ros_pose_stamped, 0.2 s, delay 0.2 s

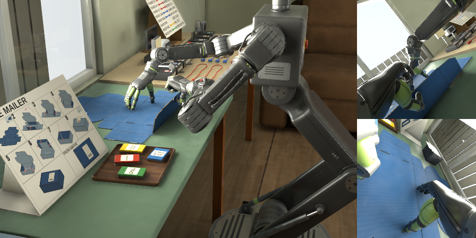R 576 -57 15, 4 1 -100, 50 86 3, 96, tips 11 -11 123, 21 106 124, 4 106 125, -13 107 122, -28 104 102. L 435 -37 76, 59 -32 -74, -64 37 -67, 30, tips 15 -16 107, 16 -78 107, 6 -43 74, -10 -40 66, -22 -39 60. Base. Camera -142 1770 727, 27 -89 -37, -96 -29 -1
right_pose: {position: {x: 0.5756, y: -0.0572, z: 0.0146}, orientation: {x: 0.261, y: 0.965, z: 0.012, w: 0.018}}
right_gripper: {position: 0.0960}
right_thumb: {thumb_x: 0.0113, thumb_y: -0.0109, thumb_z: 0.1227}
right_index: {index_x: 0.0211, index_y: 0.1057, index_z: 0.1242}
right_middle: {middle_x: 0.0041, middle_y: 0.1060, middle_z: 0.1250}
right_ring: {ring_x: -0.0125, ring_y: 0.1067, ring_z: 0.1216}
right_little: {little_x: -0.0282, little_y: 0.1044, little_z: 0.1022}
left_pose: {position: {x: 0.4350, y: -0.0367, z: 0.0760}, orientation: {x: -0.469, y: 0.807, z: -0.307, w: 0.184}}
left_gripper: {position: 0.0297}
left_thumb: {thumb_x: 0.0150, thumb_y: -0.0161, thumb_z: 0.1068}
left_index: {index_x: 0.0160, index_y: -0.0781, index_z: 0.1073}
left_middle: {middle_x: 0.0061, middle_y: -0.0435, middle_z: 0.0743}
left_ring: {ring_x: -0.0097, ring_y: -0.0402, ring_z: 0.0663}
left_little: {little_x: -0.0217, little_y: -0.0394, little_z: 0.0599}
base: {forward: 0.0000, left: 0.0000, turn_left: 0.000}

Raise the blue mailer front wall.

right_pose: {position: {x: 0.5683, y: -0.0585, z: -0.0042}, orientation: {x: 0.261, y: 0.965, z: 0.015, w: 0.008}}
right_gripper: {position: 0.0864}
right_thumb: {thumb_x: 0.0208, thumb_y: -0.0067, thumb_z: 0.1236}
right_middle: {middle_x: 0.0069, middle_y: 0.1039, middle_z: 0.1268}
left_pose: {position: {x: 0.4765, y: -0.0365, z: 0.0631}, orientation: {x: -0.482, y: 0.824, z: -0.256, w: 0.154}}
left_gripper: {position: 0.0302}
left_thumb: {thumb_x: 0.0147, thumb_y: -0.0152, thumb_z: 0.1067}
left_index: {index_x: 0.0158, index_y: -0.0789, index_z: 0.1078}
left_middle: {middle_x: 0.0061, middle_y: -0.0437, middle_z: 0.0748}
left_ring: {ring_x: -0.0098, ring_y: -0.0410, ring_z: 0.0663}
left_little: {little_x: -0.0215, little_y: -0.0394, little_z: 0.0600}
base: {forward: -0.0001, left: 0.0000, turn_left: 0.000}
